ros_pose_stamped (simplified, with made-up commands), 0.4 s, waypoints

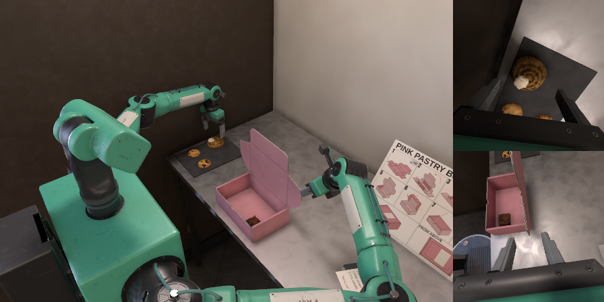R 647 -18 239, 0 64 -77, 100 0 0, 45. L 691 649 85, 0 1 -100, 22 -98 -1, 98. Base. Camera -17 -638 1083, 41 68 -61, 83 -55 -7
right_pose: {position: {x: 0.6465, y: -0.0178, z: 0.2390}, orientation: {x: -0.667, y: -0.663, z: -0.241, w: 0.241}}
right_gripper: {position: 0.0449}
left_pose: {position: {x: 0.6909, y: 0.6488, z: 0.0849}, orientation: {x: -0.994, y: -0.112, z: -0.001, w: 0.004}}
left_gripper: {position: 0.0976}
base: {forward: 0.0000, left: 0.0000, turn_left: 0.000}

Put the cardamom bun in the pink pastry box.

right_pose: {position: {x: 0.6463, y: -0.0178, z: 0.2392}, orientation: {x: -0.667, y: -0.663, z: -0.241, w: 0.241}}
left_pose: {position: {x: 0.6922, y: 0.6490, z: 0.0493}, orientation: {x: -0.994, y: -0.112, z: -0.001, w: 0.004}}
base: {forward: 0.0000, left: -0.0001, turn_left: -0.001}
